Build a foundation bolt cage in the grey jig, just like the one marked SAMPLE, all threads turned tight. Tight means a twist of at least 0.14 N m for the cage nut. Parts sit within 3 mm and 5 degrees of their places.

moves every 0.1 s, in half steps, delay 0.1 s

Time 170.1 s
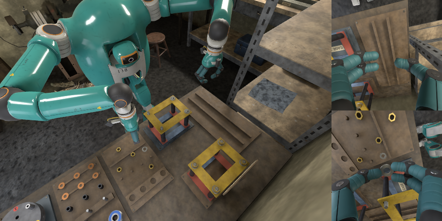C553 R467643331500600500469500595016t500482629i512515631m488515631e391583322 L546635396500600500592500539027t500523629i512478630m488478630e560574469

R598478525
R596496524
R590504523
R568506517e564498524
R544504511
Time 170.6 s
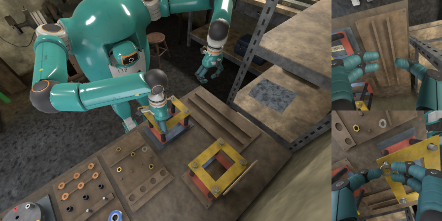C553 R492640337499600500469500595016t500482629i512515631m488515631e417583327 L546634396500600500592500539027t500523629i512478630m488478630e560574469

R520500505
hold
hold
R489504496
R476510494
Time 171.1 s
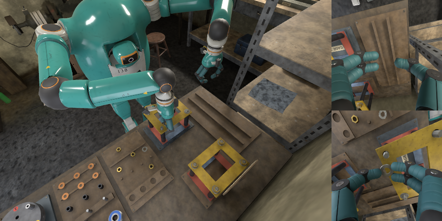C553 R496640338500600500469500595016t500482629i512515631m488515631e422582330 L546634395500600500592500539027t500523629i512478630m488478630e560574469

R471512491
R474510490
R487510495
R500512500
R503514502
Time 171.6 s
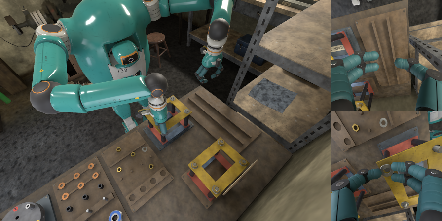C553 R490643336500600500469500595016t500482629i512515631m488515631e416583327 L546634395500600500592500539027t500523629i512478630m488478630e560574469

R502514501t500503499m500497498
R498514499t500501500i500499500m500499500
R498514499t500499500i500501500m500501500
Rt500498499i500503500m500503500
Rt500496500i500504500m500504500
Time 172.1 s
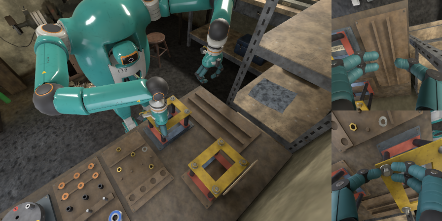C553 R490647336500600500469500595017t500482629i512515631m488516631e417586327 L546634396500600500592500539027t500523629i512478630m488478630e560574469

Rt500495500i500507500m500506500
Ri500505500m500505500
hold
hold
R500484500
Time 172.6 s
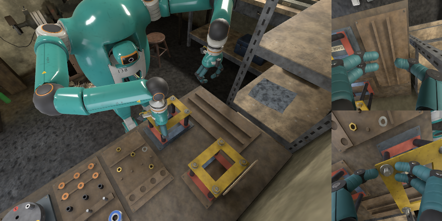C553 R491647336500600500469500595029t500476629i512522631m488522631e417586327 L546634396500600500592500539027t500523629i512478630m488478630e560574469

R497468501500504500500
R485460494500520500500
R468464487500540500500
R448478478500566500500e448482482
R434496475500588500500e435488482
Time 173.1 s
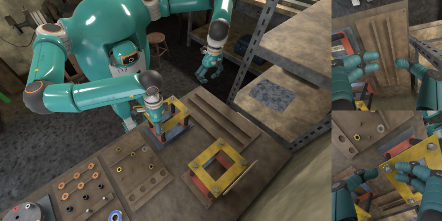C553 R486638335500600500490500600029t500476629i512522631m488522631e413582326 L546634396500600500592500539027t500523629i512478630m488478630e560574469

R431506473500596500500
R435510473503594499500
R446526477503588499500
R460544482500580500500
R475568491499568502500
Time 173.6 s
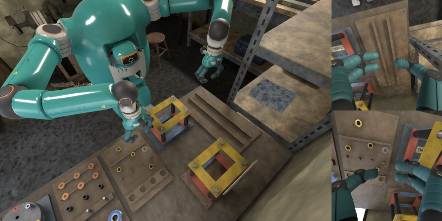C553 R469642328501600500569500572029t500476629i512522631m488522631e395582322 L546634396500600500592500539027t500523629i512478630m488478630e560574469

R490588497500560500500e496536500
R502592501500550500500
R505582503500540500500
R508560507500522500500
R508540507
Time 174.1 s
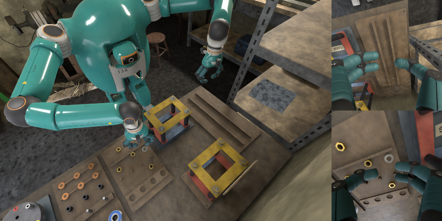C553 R467665328500600500595500532029t500476629i512522631m488522631e394592322 L546634395500600500592500539027t500523629i512478630m488478630e561574469

R506518506
R502506501500500500500
hold
hold
R500514500
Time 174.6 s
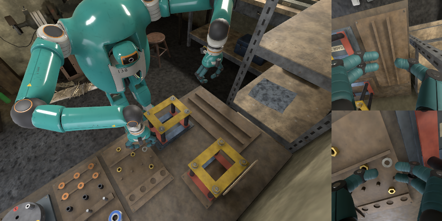C553 R468668328500600500595500531029t500476629i512522631m488522631e396595323 L546634396500600500592500539027t500523629i512478630m488478630e560574469

R501528498
R501534498
R501532498
R500528500
R500524500
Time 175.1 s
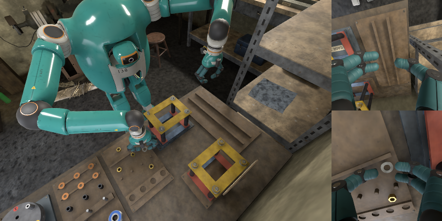C553 R468676328500600500595500531029t500476629i512522631m488522631e396599324 L546634396500600500592500539027t500523629i512478630m488478630e561574469

R500514500
hold
hold
Rt500507501i500495500m500495500
hold
R500502500t500506500i500495500m500495500
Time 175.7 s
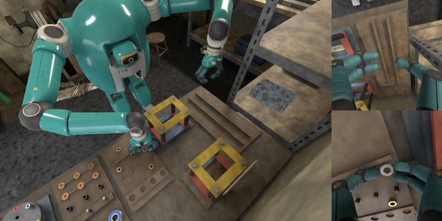C553 R468678328499600500595500531024t500479630i512520631m488520631e397601324 L546634396500600500592500539027t500523629i512478630m488478630e561574469

Rt500503500i500495500m500495500
Rt500502500i500495500m500495500
Rt500498500i500499500m500499500
Rt500500498i500499498m500499498
Rt500503497i500497498m500497498
Rt500504497i500497498m500497498
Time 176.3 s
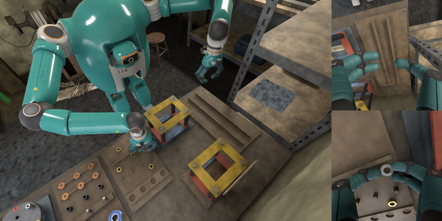C553 R469678328500600500595500531017t500482630i512516631m488516631e397601324 L546635396500600500592500539027t500523629i512478630m488478630e561574469

Rt500502499i500498499m500498499
Rt500503499i500497499m500497499
hold
Rt500504499
hold
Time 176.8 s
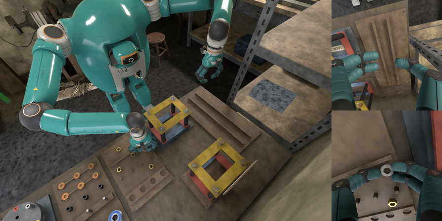C553 R469678328500600500595500531017t500482629i512516630m488516630e397601324 L546634396500600500592500539027t500523629i512478630m488478630e561574469

Rt500504498i500496499m500496499
R500496500
R500486500
R498474499m500496498
R497466498
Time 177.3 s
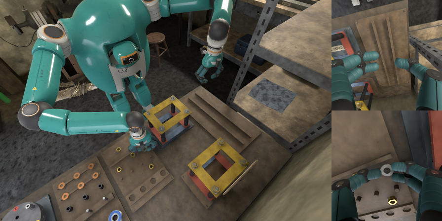C553 R468676328500600500595500531017t500482629i512516631m488516631e397600324 L546634395500600500592500539027t500523629i512478630m488478630e561574469

R494450494t500505498i500496498
R492428493
R494412494e488448493
R497404498e491444495
R502404505t500505497e497448496
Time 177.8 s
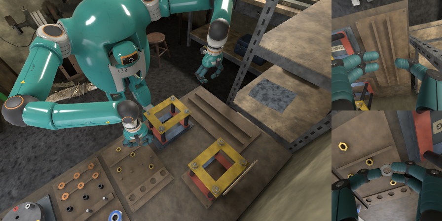C553 R467657326500600500595500531017t500482630i512516631m488516631e393591322 L546634395500600500592500539027t500523629i512478630m488478630e560574469

R507408516m500495498
R516426537
R529458567
R537488582
R535502581
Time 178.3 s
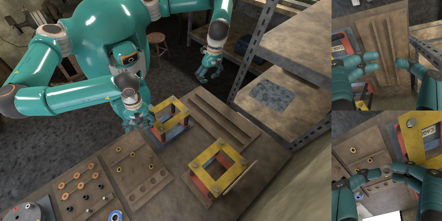C553 R471639337500600500595500531017t500482630i512516631m488516631e397581322 L546634396500600500592500539027t500523629i512478630m488478630e561574469

R528504568
R519504547
R510504526
R504502509
hold
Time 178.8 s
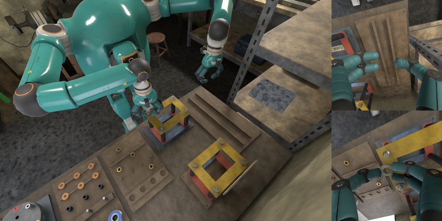C553 R477640351500600500595500531017t500482630i512516631m488516631e408582324 L546634396500600500592500539027t500523629i512478630m488478630e561574469

hold
R496504511
R492508523
R492510527
R494510524
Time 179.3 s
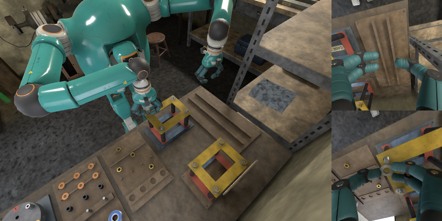C553 R476641354500600500595500531017t500482630i512516631m488516631e408583324 L546634396500600500592500539027t500523629i512478630m488478630e561574469

R497510514
R499512502
R499514497
R501514498t500504498m500496498
R500514500t500501499i500499499m500499499
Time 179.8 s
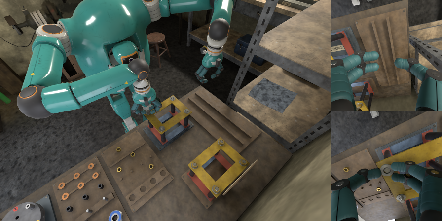C553 R475644356500600500595500531017t500482630i512516631m488516631e408585324 L546634396500600500592500539027t500523629i512478630m488478630e561574469

R500512500t500499500i500501500m500501500e499500502
R500508500t500498500i500503500m500503500e499496502
Rt500496500i500504500m500504500
Rt500495500i500506500m500506500
hold
